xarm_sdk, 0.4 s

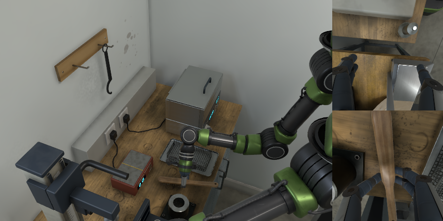R 493 -19 45, 0 1 -100, 26 -97 -1, 23, tips 0 -20 144, 12 21 147, -12 20 147. L 529 683 204, 0 0 -100, -100 0 0, 126, tips 0 75 145, 12 -74 147, -12 -74 147. Camera 249 742 1166, 30 -69 -66, -92 -40 0
right.set_servo_cartesian([492.8, -19.1, 45.0, -179.3, -0.3, 15.0])
right.set_gripper_position(154)
right.move_thumb(0.0, -19.6, 144.3)
right.move_index(11.5, 21.1, 146.5)
right.move_middle(-11.5, 19.7, 146.5)
left.set_servo_cartesian([529.0, 683.0, 203.9, 179.8, -0.1, -90.0])
left.set_gripper_position(850)
left.move_thumb(0.0, 75.2, 145.4)
left.move_index(11.5, -74.1, 146.5)
left.move_middle(-11.5, -74.1, 146.5)

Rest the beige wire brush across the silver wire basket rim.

right.set_servo_cartesian([503.9, -27.3, 77.8, -168.7, -6.7, 2.9])
right.set_gripper_position(55)
right.move_thumb(0.0, 6.2, 132.4)
right.move_index(11.5, -0.8, 137.5)
right.move_middle(-11.5, -1.1, 137.7)
left.set_servo_cartesian([528.7, 683.1, 204.0, 179.9, 0.0, -90.0])
